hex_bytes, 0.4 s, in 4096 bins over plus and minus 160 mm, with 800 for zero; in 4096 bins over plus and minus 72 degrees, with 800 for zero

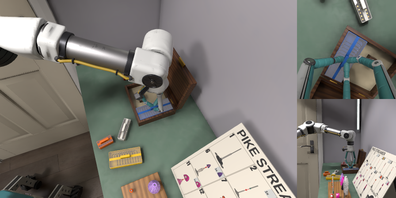R 28 596 343, 1 100 2, -35 -1 94, 3, tips 0 -13 199, 4 3 199, -4 3 198. Base. Camera 645, 1 85 53, 100 -1 0

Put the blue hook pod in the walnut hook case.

7FF7FE7F1800800800F508007278458CA8AC86073E89885B800800800
